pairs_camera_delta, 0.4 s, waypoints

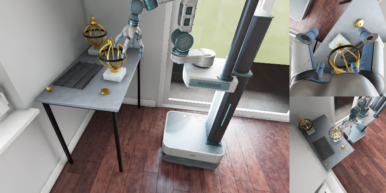R -103 -289 1088, -24 71 66, -93 -35 4, 150, tips 0 -84 158, 85 0 158, 0 85 158, -85 0 158. Base. Camera 1457, 2 -78 -62

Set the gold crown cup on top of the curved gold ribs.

position x=-40 y=+28 z=-48 rotation rx=-0.4 ry=-1.7 rz=-5.0 grip=-28 thumb thumb_x=+0 thumb_y=+15 thumb_z=+0 index index_x=-17 index_y=+0 index_z=+0 middle middle_x=+0 middle_y=-15 middle_z=+0 ring ring_x=+17 ring_y=+0 ring_z=+0 | base forward=+0 left=+0 turn_left=+0.0
